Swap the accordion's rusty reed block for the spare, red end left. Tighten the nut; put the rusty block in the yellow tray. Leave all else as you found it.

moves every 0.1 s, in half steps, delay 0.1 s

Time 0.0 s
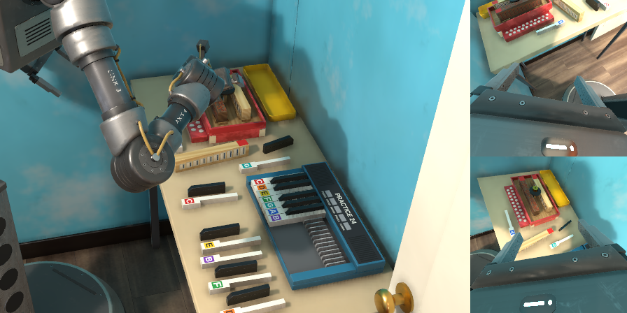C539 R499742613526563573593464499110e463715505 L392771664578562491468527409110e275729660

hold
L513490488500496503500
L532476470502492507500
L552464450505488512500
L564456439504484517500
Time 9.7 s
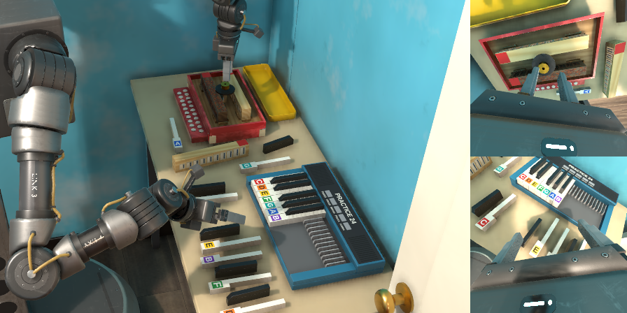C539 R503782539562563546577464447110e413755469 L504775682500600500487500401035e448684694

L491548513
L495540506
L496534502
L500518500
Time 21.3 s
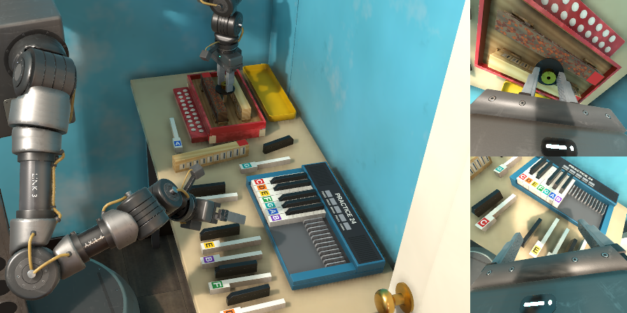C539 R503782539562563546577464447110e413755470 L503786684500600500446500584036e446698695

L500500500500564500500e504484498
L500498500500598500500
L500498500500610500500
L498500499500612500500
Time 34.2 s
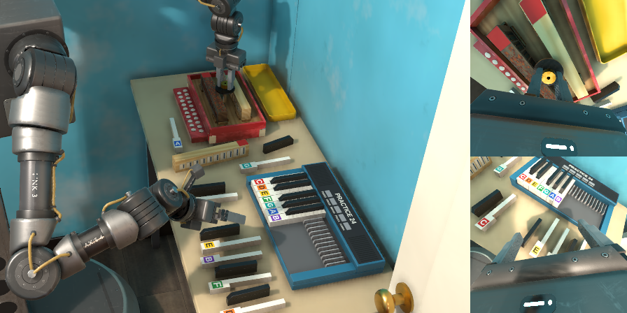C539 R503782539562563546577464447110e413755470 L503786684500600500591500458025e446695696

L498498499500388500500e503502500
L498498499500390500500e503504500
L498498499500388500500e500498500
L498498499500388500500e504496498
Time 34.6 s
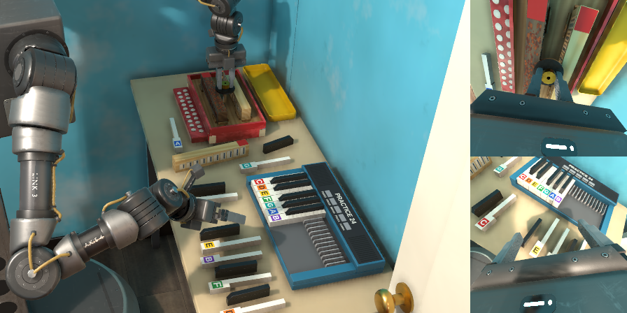C539 R503782539562563546577464447110e413755470 L502786684500600500594500534025e446695696

L498498499500390500500e501496498
L498498499500390500500
L498498499500390500500e500502500
L498498499500388500500e505496497
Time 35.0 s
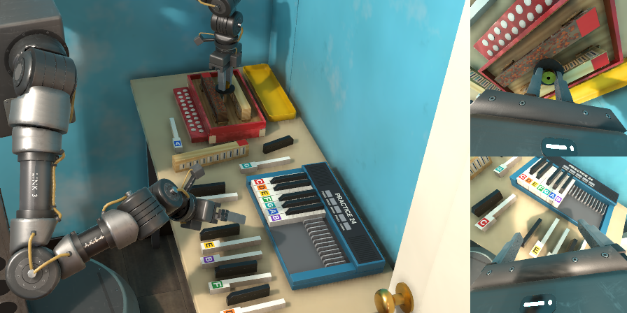C539 R503782539562563546577464447110e413755470 L502785684500600500533500594025e446695696

L500498500500388500500e504494495
L500498500500388500500e503500497
L500498500500396500500
L500498500500432500500
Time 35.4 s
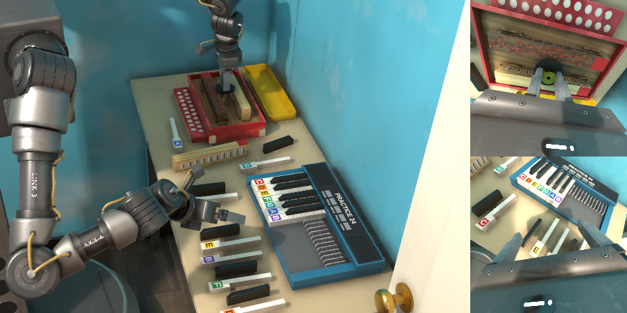C539 R503782539562563546577464447110e413755470 L502785684500600501466499594025e447695695

hold
hold
hold
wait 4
L500498500500500500511
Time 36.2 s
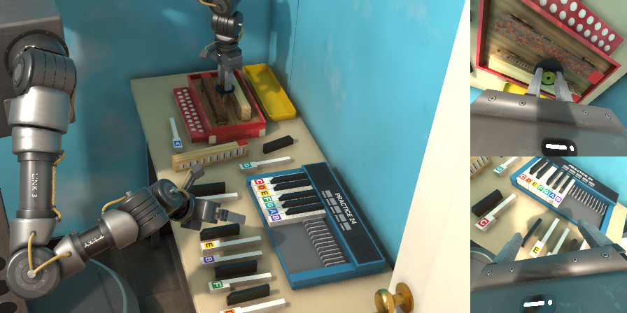C539 R503782539562563546577464447110e413755470 L502785684500600500448500585025e447696695

hold
hold
hold
hold
hold
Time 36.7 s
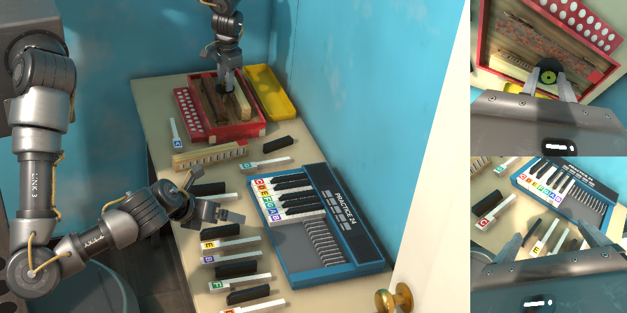C539 R503782539562563546577464447110e413755470 L503785684500600500448500585036e447696695

L499500502500524500500
L500500500500564500500
L500498500500598500500e501476498
L498498499500610500500
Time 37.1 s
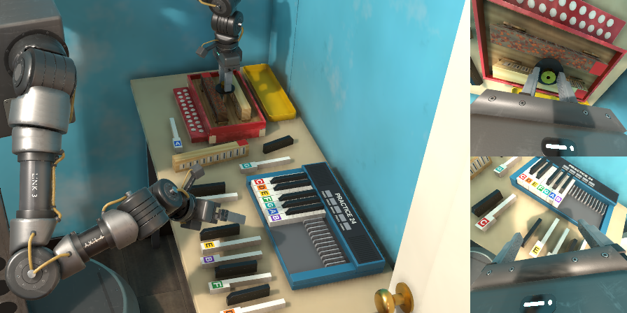C539 R503782539562563546577464447110e413755470 L503785684500600500474500597036e447695695

L499498502500610500500
L500500500500610500500
L500500500500612500500e504470493
L500500500500612500500
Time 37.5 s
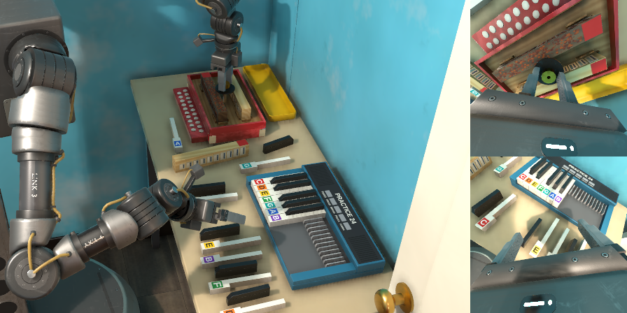C539 R503782539562563546577464447110e413755470 L502785684500600500558500581036e447689694

L499498502500612500500e500486497
Re501498498 L500500500500612500500e500500500
L499502502500612500500e499502502
L500500500500610500500e499504502
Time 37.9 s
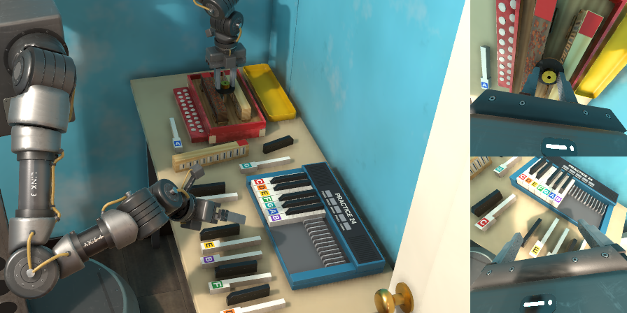C539 R503782539562563546577464447110e412755470 L502785684500600500597500526036e447687694

L500496500500610500500e497504503
L500500500500610500500
L500500500500612500500e504496498
L500500500500612500500e503500500
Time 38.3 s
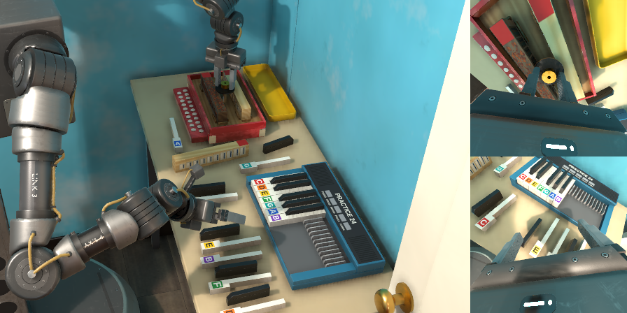C539 R503782539562563546577464447110e413755469 L502785684500600500587500450036e447687694

L498502499500612500500e500502500
L500500500500612500500e500504500
L500498500500612500500
L500500500500610500500e501498498
